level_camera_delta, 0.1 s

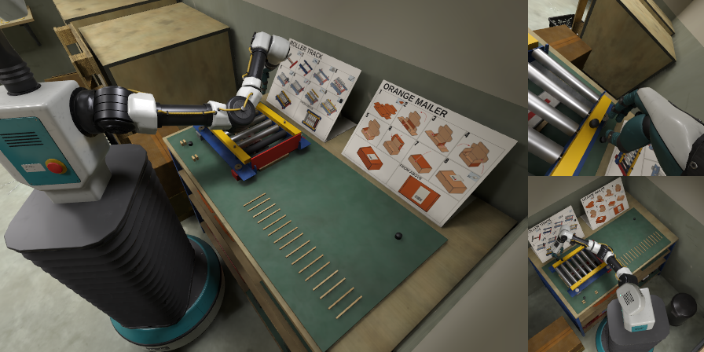R -53 605 1075, 0 100 0, -64 0 77, 20, tips 15 29 124, 24 64 126, 6 65 125, -10 41 65, -22 39 59. Base. Camera 757, -5 73 68, 100 6 0

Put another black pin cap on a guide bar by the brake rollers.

R520506521499524500506t500497500i500504499m500501500r500499501l500500500 B500500500
